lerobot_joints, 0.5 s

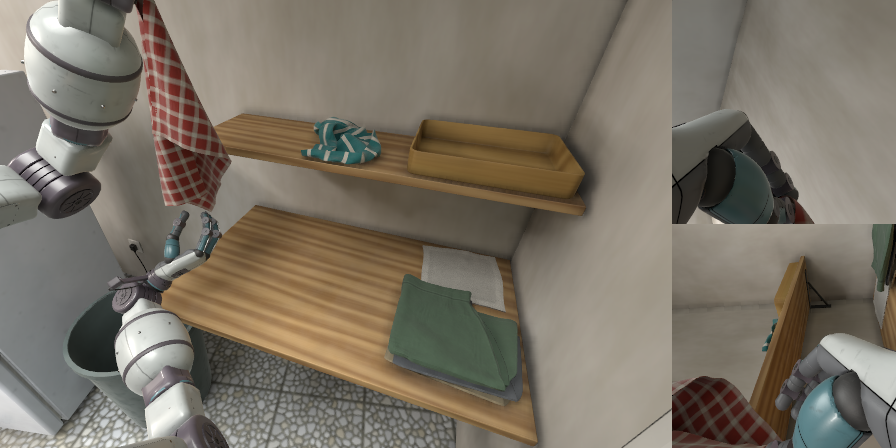R joints 44 -1 -58 79 79 86 26, 689 121 1027, 74 19 64, 25 -97 0, 35, tips 22 30 154, 30 86 155, 5 86 154. L joints 92 10 -37 111 -44 -107 28, 739 152 1538, 66 59 -47, -34 -32 -88, 0, tips 21 -47 154, 30 -64 155, 6 -61 155. Torso joints 502. Base. Camera 148 -453 1504, 78 26 -57, 33 -94 2
{"right_j1.pos": 43.5, "right_j2.pos": -1.2, "right_j3.pos": -58.1, "right_j4.pos": 79.4, "right_j5.pos": 78.5, "right_j6.pos": 86.0, "right_j7.pos": 25.7, "right_grip.pos": 30, "right_thumb_x.pos": 21.6, "right_thumb_y.pos": 30.0, "right_thumb_z.pos": 153.6, "right_index_x.pos": 29.8, "right_index_y.pos": 86.1, "right_index_z.pos": 154.5, "right_middle_x.pos": 5.5, "right_middle_y.pos": 85.6, "right_middle_z.pos": 154.3, "left_j1.pos": 92.1, "left_j2.pos": 10.0, "left_j3.pos": -36.9, "left_j4.pos": 111.2, "left_j5.pos": -43.7, "left_j6.pos": -107.2, "left_j7.pos": 28.4, "left_grip.pos": 0, "left_thumb_x.pos": 20.6, "left_thumb_y.pos": -47.3, "left_thumb_z.pos": 153.9, "left_index_x.pos": 29.6, "left_index_y.pos": -63.6, "left_index_z.pos": 155.2, "left_middle_x.pos": 6.1, "left_middle_y.pos": -61.0, "left_middle_z.pos": 154.5, "t1.pos": 501.6, "forward.pos": 0.0, "left.pos": 0.0, "turn_left.pos": 0.0}

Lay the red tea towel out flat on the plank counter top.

{"right_j1.pos": 46.1, "right_j2.pos": -1.6, "right_j3.pos": -59.1, "right_j4.pos": 76.7, "right_j5.pos": 80.6, "right_j6.pos": 86.8, "right_j7.pos": 26.5, "right_grip.pos": 27, "right_thumb_x.pos": 21.6, "right_thumb_y.pos": 32.1, "right_thumb_z.pos": 153.6, "right_index_x.pos": 29.9, "right_index_y.pos": 85.1, "right_index_z.pos": 154.6, "right_middle_x.pos": 5.5, "right_middle_y.pos": 84.6, "right_middle_z.pos": 154.3, "left_j1.pos": 92.2, "left_j2.pos": 9.9, "left_j3.pos": -36.9, "left_j4.pos": 111.1, "left_j5.pos": -43.7, "left_j6.pos": -107.2, "left_j7.pos": 28.4, "left_grip.pos": 0, "left_thumb_x.pos": 22.3, "left_thumb_y.pos": -62.9, "left_thumb_z.pos": 148.9, "left_index_x.pos": 29.1, "left_index_y.pos": -54.0, "left_index_z.pos": 152.1, "left_middle_x.pos": 5.8, "left_middle_y.pos": -57.5, "left_middle_z.pos": 152.9, "t1.pos": 501.4, "forward.pos": 0.0, "left.pos": -0.1, "turn_left.pos": 0.0}
